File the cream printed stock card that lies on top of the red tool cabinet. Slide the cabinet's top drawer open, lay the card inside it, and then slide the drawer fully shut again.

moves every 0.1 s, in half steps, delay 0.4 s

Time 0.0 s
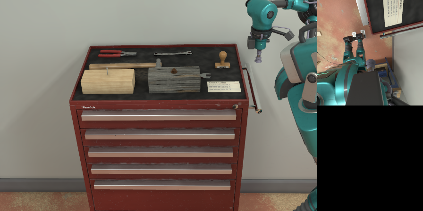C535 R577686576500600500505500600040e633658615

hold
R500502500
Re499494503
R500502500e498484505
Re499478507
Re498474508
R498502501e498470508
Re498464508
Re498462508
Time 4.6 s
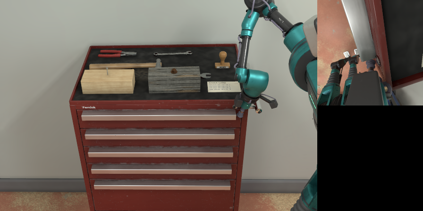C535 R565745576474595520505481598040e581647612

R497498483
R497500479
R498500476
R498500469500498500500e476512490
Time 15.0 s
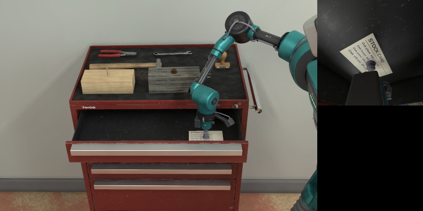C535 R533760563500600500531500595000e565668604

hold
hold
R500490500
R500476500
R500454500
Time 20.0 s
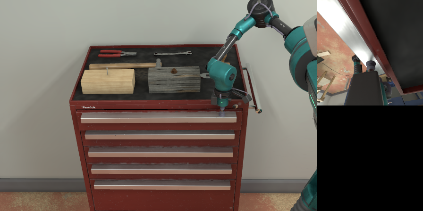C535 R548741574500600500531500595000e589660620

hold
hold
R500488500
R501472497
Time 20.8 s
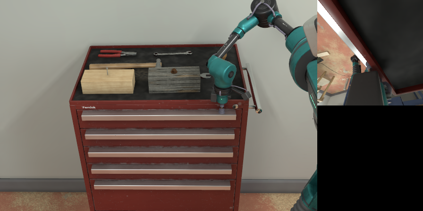C535 R548739576500600500530500595040e591659621

R496436429
R496448431e462462464
R497466449
R498480469
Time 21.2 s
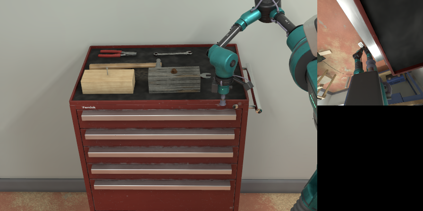C535 R548724568500600500530500595040e589651617

R499488487
hold
hold
R500502500
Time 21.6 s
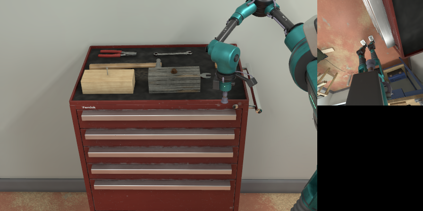C535 R547714555500600500530500595040e582644611

hold
hold
hold
hold
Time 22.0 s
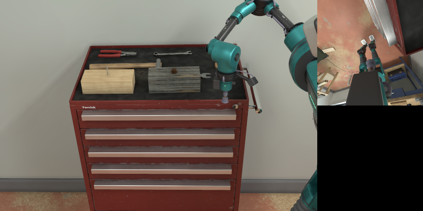C535 R547713554500600500530500595040e582644610

hold
hold
hold
hold
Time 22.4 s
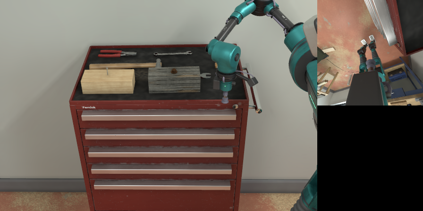C535 R547713554500600500530500595040e582644610

hold
hold
hold
hold
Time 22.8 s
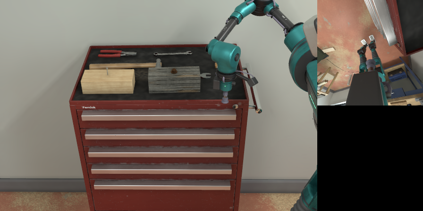C535 R547713554500600500530500595040e582644610

done
